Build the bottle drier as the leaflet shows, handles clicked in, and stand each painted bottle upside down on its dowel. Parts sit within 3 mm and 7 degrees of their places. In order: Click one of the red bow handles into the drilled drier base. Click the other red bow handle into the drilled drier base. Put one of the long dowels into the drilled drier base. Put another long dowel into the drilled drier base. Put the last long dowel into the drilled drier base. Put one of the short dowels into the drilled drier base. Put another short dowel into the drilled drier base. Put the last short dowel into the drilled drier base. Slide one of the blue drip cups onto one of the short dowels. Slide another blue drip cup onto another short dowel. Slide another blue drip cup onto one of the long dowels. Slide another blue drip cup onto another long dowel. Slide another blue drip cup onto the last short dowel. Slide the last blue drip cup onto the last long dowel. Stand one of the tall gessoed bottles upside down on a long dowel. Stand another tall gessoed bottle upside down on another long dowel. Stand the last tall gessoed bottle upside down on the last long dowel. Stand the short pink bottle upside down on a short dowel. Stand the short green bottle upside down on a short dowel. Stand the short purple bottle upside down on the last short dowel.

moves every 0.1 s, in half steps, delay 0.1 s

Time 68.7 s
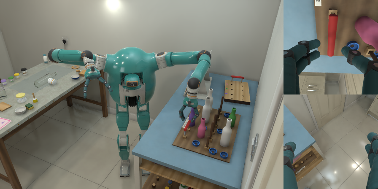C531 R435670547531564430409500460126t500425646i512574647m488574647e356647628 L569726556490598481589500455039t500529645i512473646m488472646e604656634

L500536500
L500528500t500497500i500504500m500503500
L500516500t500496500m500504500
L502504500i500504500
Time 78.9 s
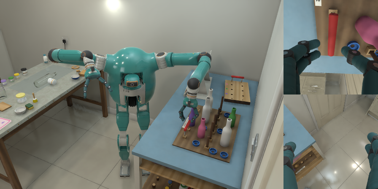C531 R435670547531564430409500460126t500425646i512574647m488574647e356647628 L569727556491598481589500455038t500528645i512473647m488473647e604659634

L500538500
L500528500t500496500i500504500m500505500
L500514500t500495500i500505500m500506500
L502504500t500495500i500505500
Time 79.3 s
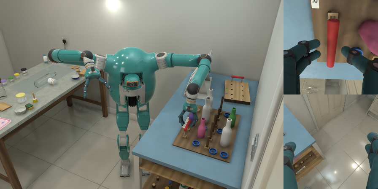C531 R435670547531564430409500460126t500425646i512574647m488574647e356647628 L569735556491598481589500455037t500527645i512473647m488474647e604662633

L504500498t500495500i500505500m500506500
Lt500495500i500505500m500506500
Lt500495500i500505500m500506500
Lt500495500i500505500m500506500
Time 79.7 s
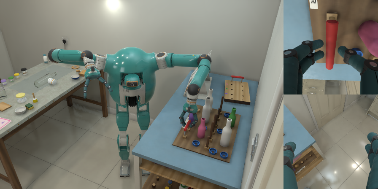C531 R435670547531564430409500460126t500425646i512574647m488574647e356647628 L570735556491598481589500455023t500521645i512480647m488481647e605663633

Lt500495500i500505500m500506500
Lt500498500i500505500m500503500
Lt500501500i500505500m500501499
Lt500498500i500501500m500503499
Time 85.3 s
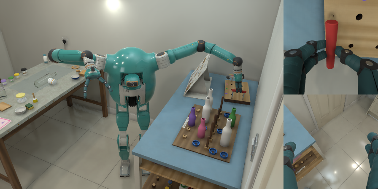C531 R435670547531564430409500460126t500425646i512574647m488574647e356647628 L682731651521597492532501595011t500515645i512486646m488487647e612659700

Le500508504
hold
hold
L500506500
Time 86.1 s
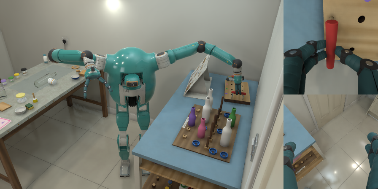C531 R435670547531564430409500460126t500425646i512574647m488574647e356647628 L682735651521597492532501595011t500515645i512486646m488487647e612661699

L500514500
L500518502
L500522502
L500522504
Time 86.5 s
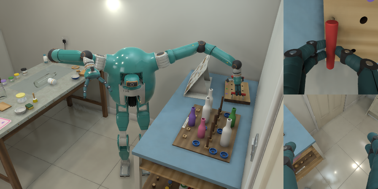C531 R435670547531564430409500460126t500425646i512574647m488574647e356647628 L682736650522597492532501595011t500515645i512487646m488487647e613661699

Lt500470483i500523489
hold
hold
Lt500478487i500513494m500522489
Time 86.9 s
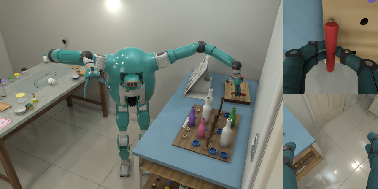C531 R435671547531564430409500460126t500425646i512574647m488574647e356647628 L682739651521597493532500595000t500507642i512495643m488492645e613661698

Lt500483491i500512495
L498486496m500517492
L498484496t500482490i500512494m500518491
L498486496t500481488i500513493m500519490
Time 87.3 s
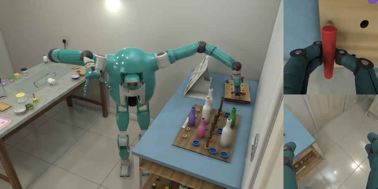C531 R435670547531564430409500460126t500425646i512574647m488574647e356647628 L682739651521598492532500595000t500504641i512499642m488497644e613661698

Lt500479487
hold
hold
L498500494i500513493
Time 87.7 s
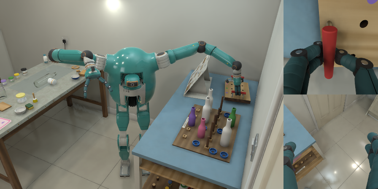C531 R435670547531564430409500460126t500425646i512574647m488574647e356647628 L682738651521598492532500595000t500503642i512500642m488497644e613661699

L500508494t500484491i500510495m500514493
L500504496t500495497i500504498m500505498
L498498498t500501500i500499500m500499500
Lt500502500i500498500m500498500
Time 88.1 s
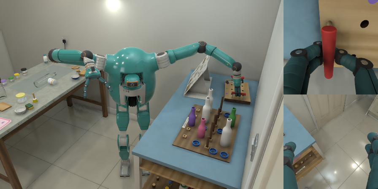C531 R435670547531564430409500460126t500425646i512574647m488574647e356647628 L682740651521597492532501595000t500504642i512499643m488496645e613661698

Lt500503500i500497500m500497500
Lt500503500i500497500m500498499
Lt500515501i500485501m500486499
Lt500518502i500482502m500484499
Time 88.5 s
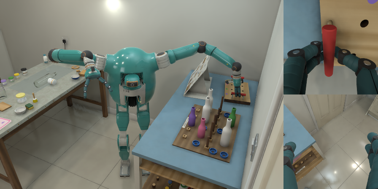C531 R435670547531564430409500460126t500425646i512574647m488574647e356647628 L682740650521597492532501595000t500509643i512494644m488490646e613661698

Li500481502m500484499
Lt500505502i500492502m500493501
L500500500t500500501i500498501m500500501
L500488500
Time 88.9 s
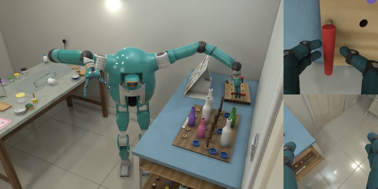C531 R435670547531564430409500460126t500425646i512574647m488574647e356647628 L682740651521597492532501595032t500525645i512476646m488475646e613661698

L500474498
L500470498502498500500
L500470498502498502500
L500470496e500502502
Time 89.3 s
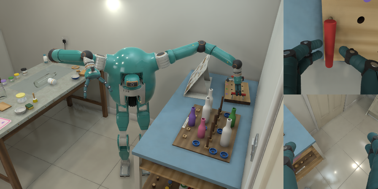C531 R435670547531564430409500460126t500425646i512574647m488574647e356647628 L682734650521598493532500595030t500524645i512477646m488477646e612660698

L500472496
L500484498500498500500
hold
hold
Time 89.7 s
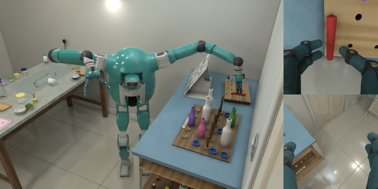C531 R435670547531564430409500460126t500425646i512574647m488574647e356647628 L682730650520598493531500595030t500524645i512477646m488477646e612660699

Lt500496500i500503500m500503500
Lt500495500i500504500m500504500
Lt500495500i500504500m500504500
L500498500t500495500i500504500m500504500
Lt500495500i500504500m500504500
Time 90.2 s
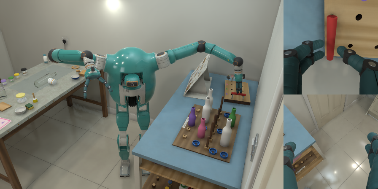C531 R435670547531564430409500460126t500425646i512574647m488574647e356647628 L682730650520598493531500595022t500519645i512480646m488481646e612660699

Lt500495500i500504500m500504500
Lt500495500i500504500m500504500
Lt500495500i500504500m500504500
Lt500495500i500504500m500504500
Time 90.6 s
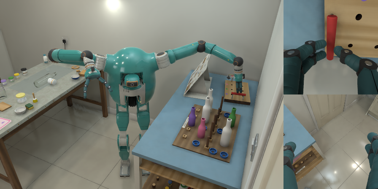C531 R435670547531564430409500460126t500425646i512574647m488574647e356647628 L682729650520598493531500595012t500514645i512485646m488485646e612660699

Lt500495500i500504500m500504500
Lt500495500i500504500m500504500
Lt500496500i500504500m500504500
L500502500i500505500m500504500
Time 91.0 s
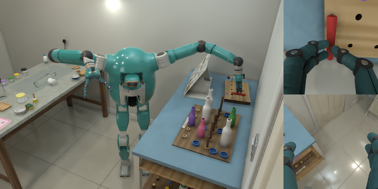C531 R435670547531564430409500460126t500425646i512574647m488574647e356647628 L682729650520598493531500595001t500508645i512489646m488489646e612660699

L500506500i500505500m500504500
L498512500i500502500m500502500
L498514500t500492497i500505498m500505498
L500514500t500483491i500511494m500512494
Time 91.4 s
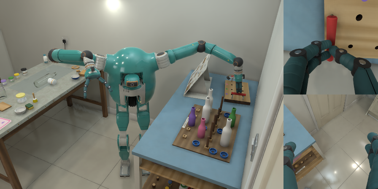C531 R435670547531564430409500460126t500425646i512574647m488574647e356647628 L682730650520598493531500595000t500505645i512494647m488493646e612660699

L502518502t500488494i500507497m500508496
L502522504t500495498i500502500m500502499
Lt500497499m500501500
Li500502500
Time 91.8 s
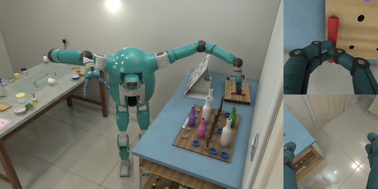C531 R435670547531564430409500460126t500425646i512574647m488574647e356647628 L682731649521598493531501595000t500502644i512495645m488496645e613660698

hold
hold
L502514504
L502504504
L502496504
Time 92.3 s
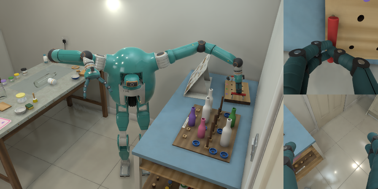C531 R435671547531564430409500460126t500425646i512574647m488574647e356647628 L682731649520598493531500595000t500502644i512495645m488494646e613660698

L500490502i500502500
L500490502t500503500i500498500m500498500
Lt500513501i500490501m500489501
Lt500520501i500484501m500484501
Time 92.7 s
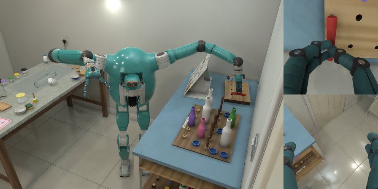C531 R435670547531564430409500460126t500425646i512574647m488574647e356647628 L682730650520598493531500595000t500504645i512493646m488494646e612659699

Lt500518501
Lm500491500
Li500496500
hold
